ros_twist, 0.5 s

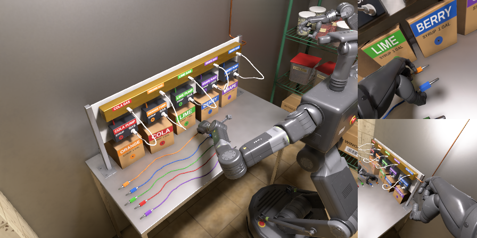R 340 -310 459, 21 42 -88, 78 47 41, 18, tips 17 24 106, 17 70 108, 6 44 74, -10 40 66, -21 39 59. L 487 292 20, 19 -24 -95, -98 0 -19, 43, tips 15 -7 120, 16 -86 120, 7 -43 74, -10 -40 66, -22 -39 60. Base. Camera -330 1114 1103, 61 -46 -64, -65 -76 -6

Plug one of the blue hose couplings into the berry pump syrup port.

right_twist: {linear: {x: 0.000, y: 0.000, z: 0.000}, angular: {x: 0.00, y: 0.00, z: 0.00}}
right_gripper: {position: 0.018}
right_thumb: {thumb_x: 0.000, thumb_y: 0.000, thumb_z: 0.000}
right_index: {index_x: 0.000, index_y: 0.000, index_z: 0.000}
right_middle: {middle_x: 0.000, middle_y: 0.000, middle_z: 0.000}
right_ring: {ring_x: 0.000, ring_y: 0.000, ring_z: 0.000}
right_little: {little_x: 0.000, little_y: 0.000, little_z: 0.000}
left_twist: {linear: {x: -0.017, y: -0.005, z: -0.024}, angular: {x: 0.01, y: 0.11, z: -0.03}}
left_gripper: {position: 0.030}
left_thumb: {thumb_x: 0.002, thumb_y: -0.017, thumb_z: -0.023}
left_index: {index_x: 0.001, index_y: 0.017, index_z: -0.020}
left_middle: {middle_x: 0.000, middle_y: 0.000, middle_z: 0.000}
left_ring: {ring_x: 0.000, ring_y: 0.000, ring_z: 0.000}
left_little: {little_x: 0.000, little_y: 0.000, little_z: 0.000}
cmd_vel: {linear: {x: 0.000, y: 0.000}, angular: {z: 0.000}}
